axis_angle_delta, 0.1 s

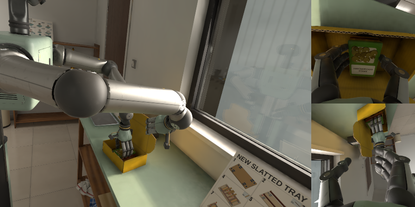R 613 -160 308, 0 82 -57, -100 1 1, 60, tips 0 -39 145, 23 38 147, 0 38 147, -23 38 147. L 503 57 46, 0 -1 -100, -42 91 -1, 72, tips 0 48 145, 23 -42 147, 0 -42 147, -23 -42 147. Base. Camera 340 -881 669, 30 90 -31, 95 -27 15

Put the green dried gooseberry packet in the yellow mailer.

right position: 0.0 0.0 0.0; gripper: 6.0; thumb: 0.0 0.0 0.0; index: 0.0 0.0 0.0; middle: 0.0 0.0 0.0; ring: 0.0 0.0 0.1
left position: 0.1 -0.2 0.0; rotation: 0.10 0.12 -0.99 0.5; gripper: 5.7; thumb: 0.0 -2.8 -0.4; index: 0.0 1.6 -0.2; middle: 0.0 1.8 -0.2; ring: 0.0 1.6 -0.2
base: 0.0 -0.3 0.6
